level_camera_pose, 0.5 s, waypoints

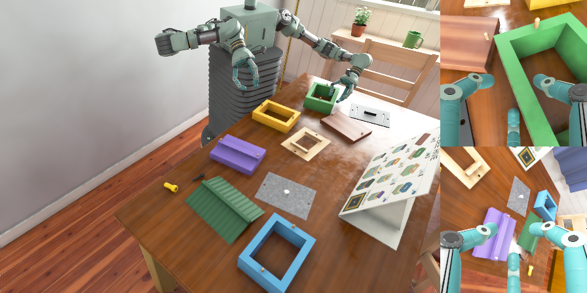R 143 529 956, 34 65 -68, -60 -41 -69, 49, tips 0 -33 146, 28 17 146, -28 17 146. L 663 754 1236, -54 67 -51, -83 -33 45, 61, tips 0 39 147, 33 -19 147, -33 -19 147. Base. Camera 807, 2 68 74, 100 -3 0
R536632489534565432440459431049t500500500i500500500m500500500 L666688559446567449417467545061t500500500i500500500m500500500 B500500500

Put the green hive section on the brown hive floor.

R536632489534565432440459431050t500499500i501500501m499500501 L665691558446567449417468545061 B500499500
